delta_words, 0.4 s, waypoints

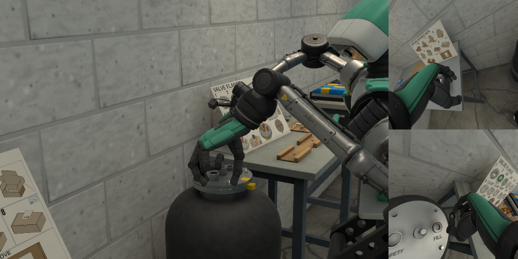R 102 460 1511, 0 100 0, -34 0 94, 7, tips 18 31 107, 19 60 108, 6 45 63, -10 43 56, -22 42 50. L 41 335 872, 1 100 1, 98 0 -19, 44, tips 15 -17 125, 24 -76 125, 6 -77 125, -10 -40 66, -22 -39 60. Base. Camera 567, -1 26 97, 100 3 0

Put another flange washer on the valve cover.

R left 38 down 41 away 14 tipaway 0 close 7t500504498i501495497m500499501r500500500l501499500 L right 0 close 1t500500500r500500500l500500499 B500500500
